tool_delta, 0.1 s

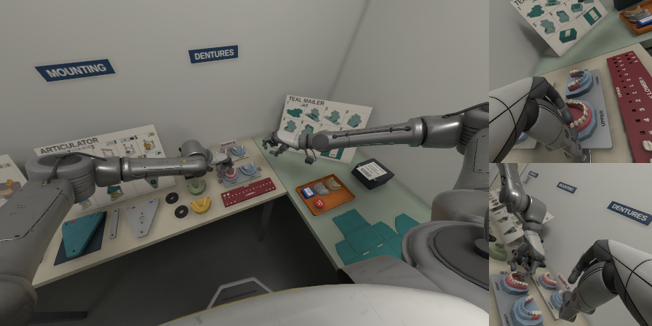R 105 506 523, -47 85 24, -76 -52 39, 6, tips 17 35 123, 19 66 124, 7 47 80, -10 44 71. L -92 645 499, 11 99 -9, -70 1 -71, 5, tips 17 -35 123, 18 -65 124, 7 -47 77, -11 -44 68. Base. Head -12 48. Camera 1526, 0 75 66, 100 0 0

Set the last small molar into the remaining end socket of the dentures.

R500500500500500500499t499499500i500500500m500500500r500500500 L501500495500500500499t500501500i500499500m500500502r500501502 B500500500
